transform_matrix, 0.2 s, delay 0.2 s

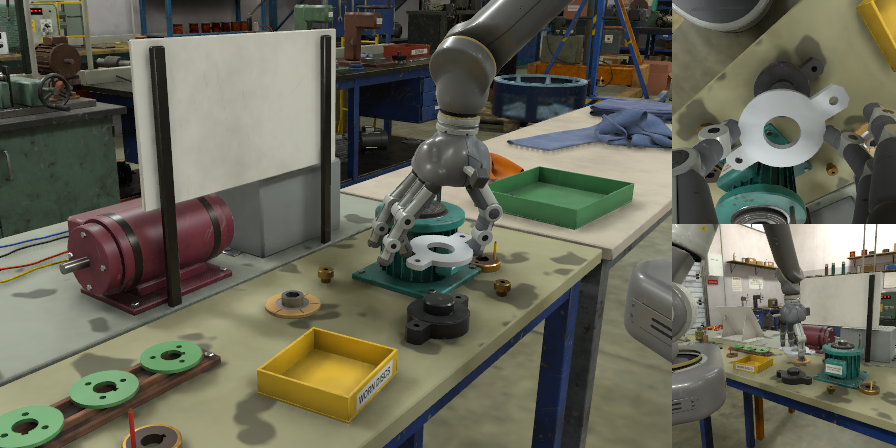R 448 261 132, 9 5 -99, 9 99 5, 91, tips 0 -60 176, 30 95 177, 0 53 178, -30 94 176. Camera -474 720 495, 91 -29 -31, -30 -95 1
matrix: -0.992 0.089 0.094 0.448 0.093 0.995 0.046 0.261 -0.089 0.054 -0.995 0.132; gripper: 0.091; thumb: 0.000 -0.060 0.176; index: 0.030 0.095 0.177; middle: 0.000 0.053 0.178; ring: -0.030 0.094 0.176

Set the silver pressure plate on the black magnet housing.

matrix: -0.996 0.092 0.001 0.437 0.092 0.996 0.004 0.264 0.000 0.004 -1.000 0.093; gripper: 0.076; thumb: 0.000 -0.024 0.171; index: 0.030 0.094 0.177; middle: 0.000 0.002 0.164
